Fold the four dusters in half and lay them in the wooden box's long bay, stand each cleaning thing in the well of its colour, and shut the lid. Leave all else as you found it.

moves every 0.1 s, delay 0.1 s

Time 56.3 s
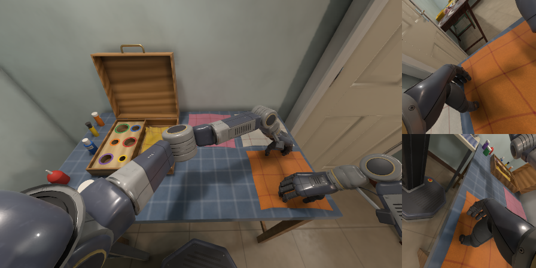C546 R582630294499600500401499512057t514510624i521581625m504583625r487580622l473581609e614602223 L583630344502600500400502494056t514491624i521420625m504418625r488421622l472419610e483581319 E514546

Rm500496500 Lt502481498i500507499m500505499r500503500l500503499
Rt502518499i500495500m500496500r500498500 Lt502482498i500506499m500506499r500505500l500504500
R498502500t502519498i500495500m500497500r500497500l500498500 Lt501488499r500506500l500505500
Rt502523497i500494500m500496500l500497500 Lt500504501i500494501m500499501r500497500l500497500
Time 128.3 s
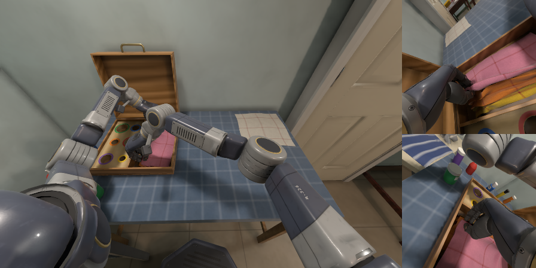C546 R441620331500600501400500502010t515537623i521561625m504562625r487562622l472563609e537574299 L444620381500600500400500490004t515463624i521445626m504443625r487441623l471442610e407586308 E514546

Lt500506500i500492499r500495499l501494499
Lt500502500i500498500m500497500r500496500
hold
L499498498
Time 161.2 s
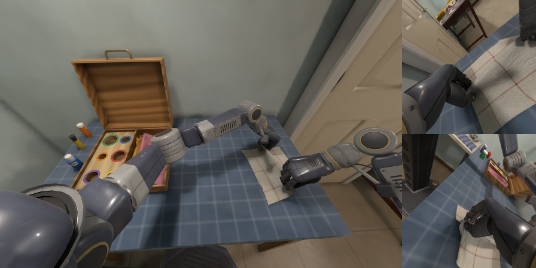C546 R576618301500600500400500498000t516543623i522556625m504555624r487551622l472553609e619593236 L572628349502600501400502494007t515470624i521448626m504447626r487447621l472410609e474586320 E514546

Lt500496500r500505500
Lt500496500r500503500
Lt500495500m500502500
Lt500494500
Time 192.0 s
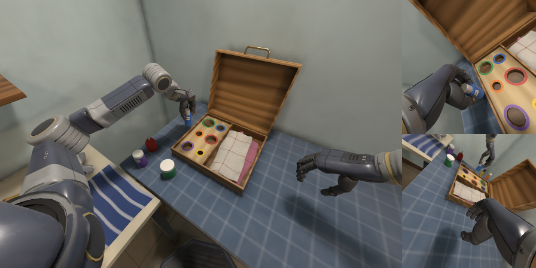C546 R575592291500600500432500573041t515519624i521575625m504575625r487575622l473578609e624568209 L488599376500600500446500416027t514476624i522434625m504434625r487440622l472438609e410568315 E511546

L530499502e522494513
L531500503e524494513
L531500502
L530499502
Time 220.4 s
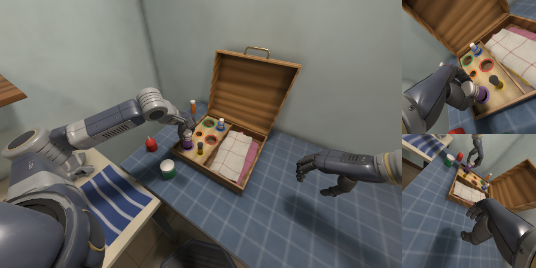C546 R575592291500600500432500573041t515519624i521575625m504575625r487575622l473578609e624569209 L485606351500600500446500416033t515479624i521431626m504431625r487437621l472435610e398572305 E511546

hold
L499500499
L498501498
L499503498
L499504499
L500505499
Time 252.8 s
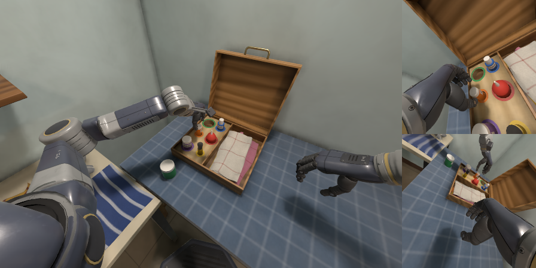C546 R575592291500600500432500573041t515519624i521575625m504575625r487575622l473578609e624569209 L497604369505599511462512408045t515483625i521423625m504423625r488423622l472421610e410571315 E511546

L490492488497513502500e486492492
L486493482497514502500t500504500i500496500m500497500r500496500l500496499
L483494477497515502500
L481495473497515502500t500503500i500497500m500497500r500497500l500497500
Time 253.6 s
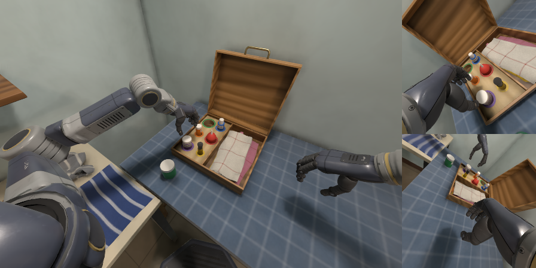C546 R575592291500600500432500573041t515519624i521575625m504575625r487575622l473578609e624568209 L484598351501600501427502432059t515490625i521416625m504416625r487416622l472413609e394570301 E511546

L481500468499515501500
L480501465499515501500t500503500i500497500m500497500r500497500l501500500
L479502464499515500500l501500500
L480503464500515500500t500503500i500497500m500497500r500497500l501498500e485512470
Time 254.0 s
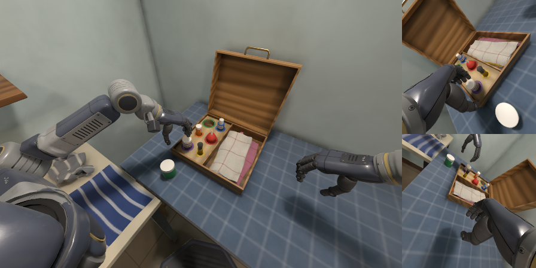C546 R575592291500600500432500573041t515519624i521575625m504575625r487575622l473578609e624569209 L477599338500600500414500448065t515493625i521413625m504414625r487413622l472411609e389574293 E511546

L482504468500515500500i500498500l500499500
L485505474499515500500t500503500i500498500m500497500r500497500l500497499
L491507483499513500500r500498500
L496510491500510501500
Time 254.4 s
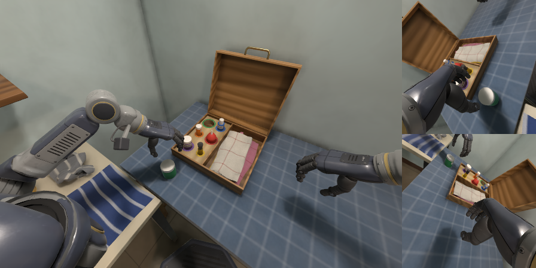C546 R575592291500600500432500573041t515519624i521575625m504575625r487575622l473578609e624569209 L468601324501600500404501471071t515496625i521410625m504410625r487409622l473410609e383582281 E511546

L498514496
L499517498
L500511499500500500500
hold
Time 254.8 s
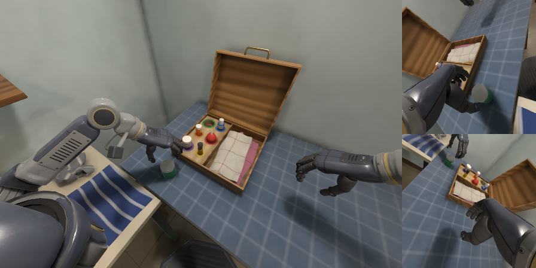C546 R575592291500600500432500573041t515519624i521575625m504575625r487575622l473578609e624569209 L468607323500600500403500478073t515497625i521410625m504409625r487409622l473409608e384585279 E511546

hold
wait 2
L499503499
L499507499e499503496
L500511499e500504496
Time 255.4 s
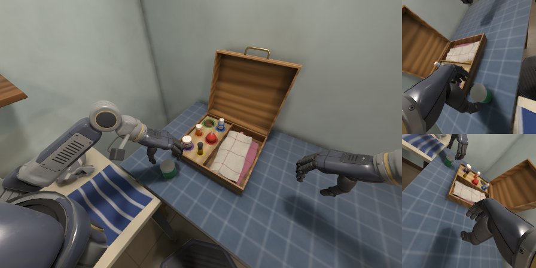C546 R575592291500600500432500573041t515519624i521575625m504575625r487575622l473578609e624569209 L468608323500600500403500478073t515497625i521410625m504409625r487409622l473409608e384586278 E511546

L500513499e501506495
L500515498e501508494
L499514499
L500511499
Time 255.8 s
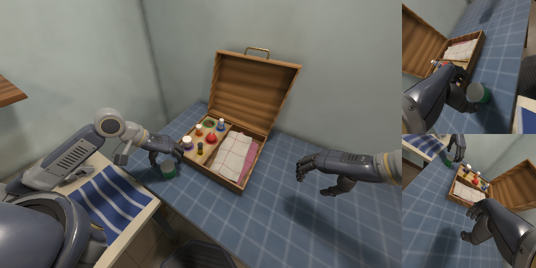C546 R575592291500600500432500573041t515519624i521575625m504575625r487575622l473578609e624569209 L468615322500600500402500478073t515497625i521410625m504409625r487409622l473409608e384589275 E511546

L500508499
L500505499
hold
hold
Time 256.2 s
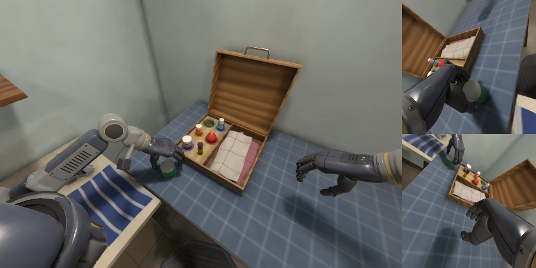C546 R575592291500600500432500573041t515519624i521575625m504575625r487575622l473578609e624569209 L468618323500600500403500478073t515497625i521410625m504409625r487409622l473409608e385591274 E511546

hold
Lt500497500i500506500m500505500r500505500l500505501
Ll500505501
Li500506500m500505500r500505500
Lt500497500i500506500m500505500r500505500l499499499
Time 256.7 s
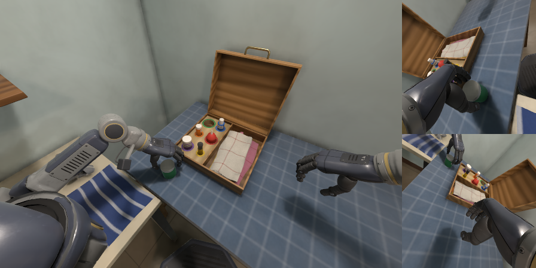C546 R575592291500600500432500573041t515519624i521575625m504575625r487575622l473578609e624569209 L468618323500600500403500478065t515495625i521415625m504414625r487413622l474417611e385591274 E511546

Li500505500m500505500r500505500l499497498
Lt500497500i500505500m500505500r500505500l499495498
Lt500497500i500505500m500505500r500505500l499492498
Lt500497500i500505500m500505500r500505500
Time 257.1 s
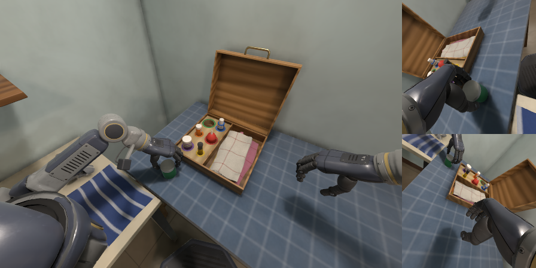C546 R575592291500600500432500573041t515519624i521575625m504575625r487575622l473578609e624569209 L468618323500600500403500478057t515492625i521421625m504419625r487419622l474416611e385591274 E511546

Lt500497500i500505500m500505500r500505500
Lt500496500i500499500m500505500r500505500
Lt500501500i500499500m500505500r500505500
Lm500505500r500505500
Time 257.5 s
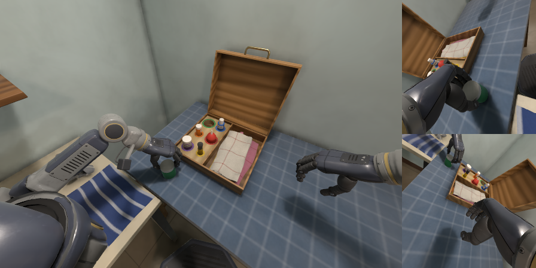C546 R575592291500600500432500573041t515519624i521575625m504575625r487575622l473578609e624569209 L468618323500600500403500478050t515490625i521423625m504426625r488426622l472410609e385591274 E511546

Lt500497500i500502500m500501500r500504500
Lt501490499i500505499m500502499
Lt501482498i499508499m500503499l500501500
Lt501482498i499508499m500505499
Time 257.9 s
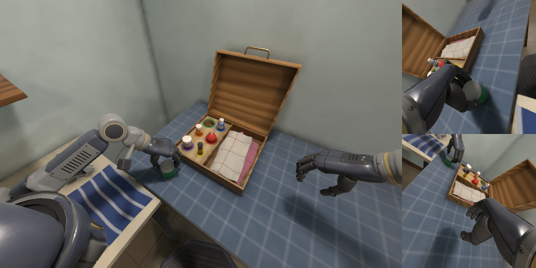C546 R575592291500600500432500573041t515519624i521575625m504575625r487575622l473578609e624569209 L468618323500600500403500478048t515488624i521425625m504426625r488430622l473410609e385591274 E511546

Lt501482498i499510499m501507499r500502500
Li500511498m501508498l500502500
Lr500502500
Lt500482497
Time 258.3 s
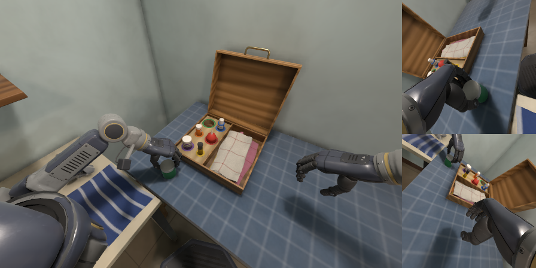C546 R575592291500600500432500573041t515519624i521575625m504575625r487575622l473578609e624569209 L468618323500600500403500478047t515488625i521425625m504427626r488432622l473413609e385591274 E511546

Ll500501500
hold
hold
Ll500501500
hold
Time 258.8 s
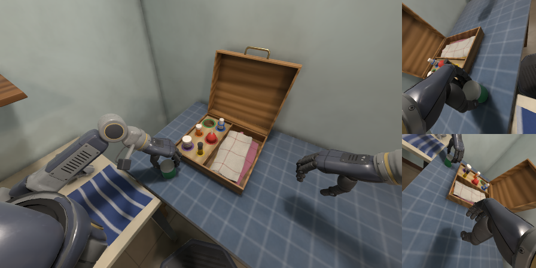C546 R575592291500600500432500573041t515519624i521575625m504575625r487575622l473578609e624569209 L468618323500600500403500478047t515488624i521425625m504427626r488432622l473415609e385591274 E511546

hold
Ll500501500
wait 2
L500492500
L500483500500499500500l500501500
L501474501500498500500
L502467502500497500500
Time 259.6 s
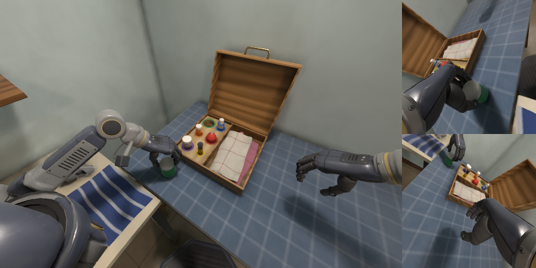C546 R575592291500600500432500573041t515519624i521575625m504575625r487575622l473578609e624569209 L468611323500600500403500476047t515488624i521425625m504427626r488432622l473416609e384588277 E511546

L505463507500494500500e499474520
L508462512500491500500e500468523
L511465517500490500500
L513471522500489500500
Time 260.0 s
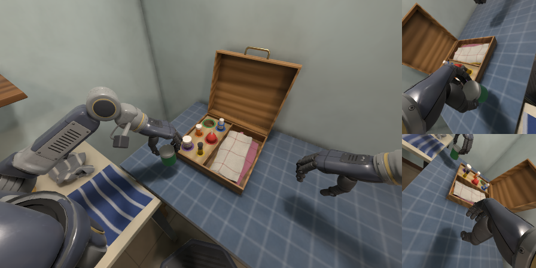C546 R575592291500600500432500573041t515519624i521575625m504575625r487575622l473578609e624569209 L471597327500600500406500467046t515488624i521425625m504427626r488432622l473416609e384578284 E511546

L516480527500487499500
L518488530500486499500
L520493532500485500500e516481526
L521494534501485500500e519480526
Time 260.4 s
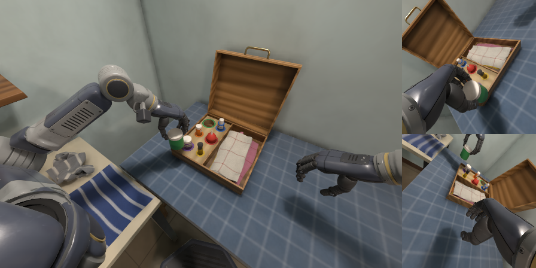C546 R575592291500600500432500573041t515519624i521575625m504575625r487575622l473578609e624569209 L478590340500600499414500449046t515488624i521425625m504427626r488432622l473416609e389569296 E511546

L521496534501485500500e521483525
L521498533501484500500e522484524
L520499532500484500500e523486522
L519499532500484500500e525487521
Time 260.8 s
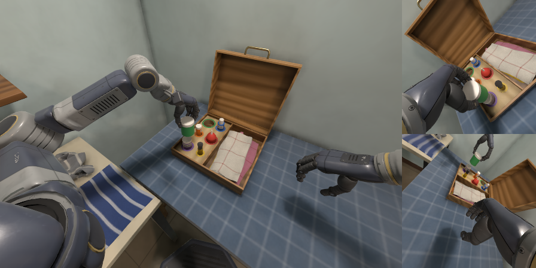C546 R575592291500600500432500573041t515519624i521575625m504575625r487575622l473578609e624569209 L489588356500600499431499428046t515488624i521425625m504427626r488432622l473416609e401559309 E511546

L519500531501484500500
L520500531501484500500
L520499531501485500500
L521500532501485500500e535490518
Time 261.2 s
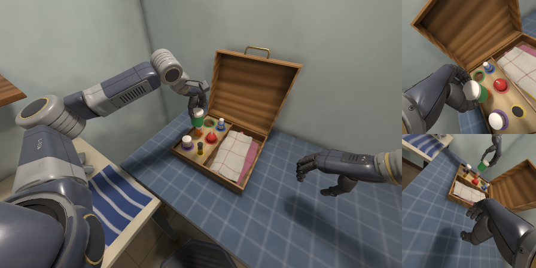C546 R575592291500600500432500573041t515519624i521575625m504575625r487575622l473578609e624568209 L497588369500600499447499415046t515488624i521425625m504427626r488432622l473416609e410556315 E511546

L523503534501485500500t502482498l500501500e538492517
L523506534500486500500e540495515
L519512529500487500500
L514517522501488500500
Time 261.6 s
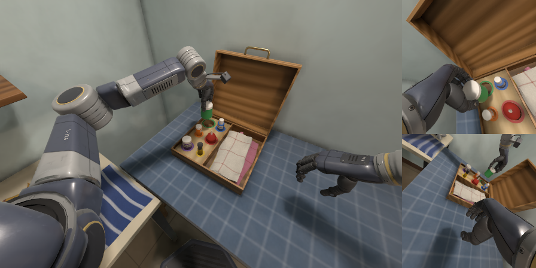C546 R574592291500600500432500573041t515519624i521575625m504575625r487575622l473578609e624568209 L508592385500600499470499405047t515488624i521425625m504427626r488432622l473417609e430553324 E511546

L508525513501491500500
L503531506501495500500
L500528502
L499520499
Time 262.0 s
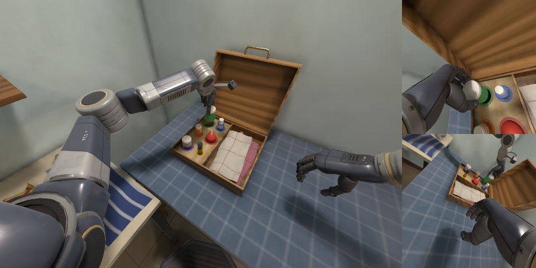C546 R574592291500600500432500573041t515519624i521575625m504575625r487575622l473578609e624568208 L510602389500600499478499402047t515488624i521425625m504427626r488432622l473417609e435557325 E511546

L499510498500500500500
hold
hold
L499499499
hold
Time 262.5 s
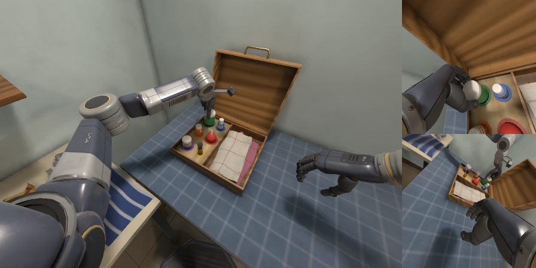C546 R575592291500600500432500573041t515519624i521575625m504575625r487575622l473578609e624568208 L510606389500600500478500402047t515488624i521425625m504427626r488432622l473417609e435560325 E511546

hold
hold
L498498499
hold
Lt500481498l500501500
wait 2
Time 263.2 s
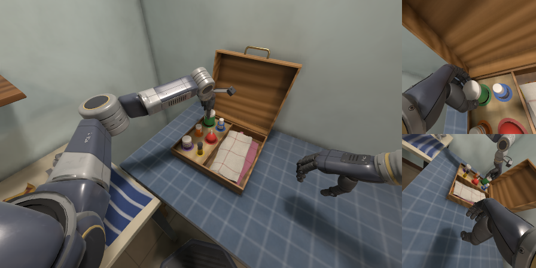C546 R575592291500600500432500573041t515519624i521575625m504575625r487575622l473578609e624568208 L510606389500600500478500402047t515488624i521425625m504427626r488432622l473418609e435560325 E511546

L499500499
L497501500e500498500
L497502500
L498502500
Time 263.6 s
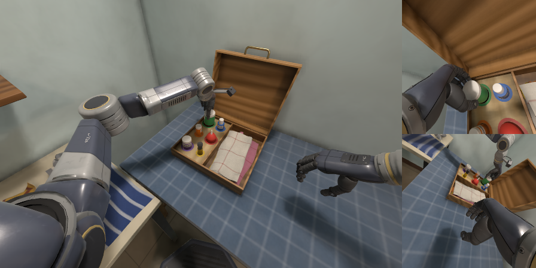C546 R575592291500600500432500573041t515519624i521575625m504575625r487575622l473578609e624569208 L510607390500600500478500402046t515488625i521425625m504427626r488432622l472418609e434560325 E511546

L499504499
L499504499
L499504499
L499504499
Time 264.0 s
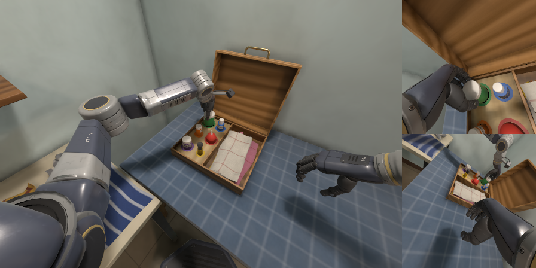C546 R575592291500600500432500573041t515519624i521575625m504575625r487575622l473578609e624569208 L510609390500600500478500402046t515488625i521425625m504427626r488432622l472418609e434561325 E511546

L499504499
L499504499
L499504499
L499504499
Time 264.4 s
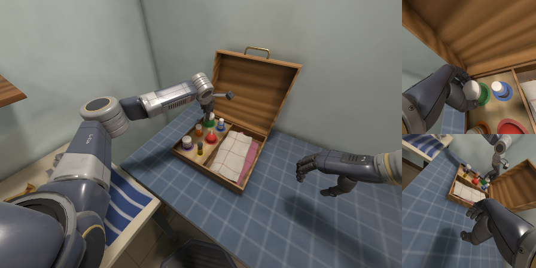C546 R575592291500600500432500573041t515519624i521575625m504575625r487575622l473578609e624569208 L509611390500600500478500402046t515488625i521425625m504427626r488432622l472418609e434562325 E511546

L499504499
L499504499
L499503499
L499503499
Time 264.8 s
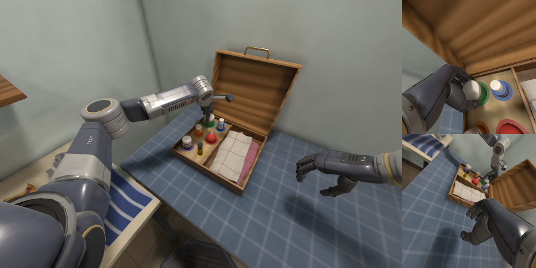C546 R575592291500600500432500573041t515519624i521575625m504575625r487575622l473578609e624569208 L509613390500600500478500402046t515488625i521425625m504427626r488432622l472418609e434563325 E511546

L499504499
L499504499
L499504499
L499504499
